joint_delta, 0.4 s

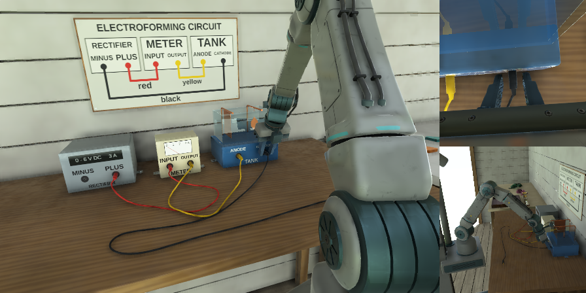R joints 32 30 4 102 15 23 -29, 600 -268 50, 44 -10 -89, -22 -98 0, 30. Torso joints 456. Base. Camera -66 273 347, 84 -45 -31, -48 -87 -5

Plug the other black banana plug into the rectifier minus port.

R508470502520501511495500 B500500500
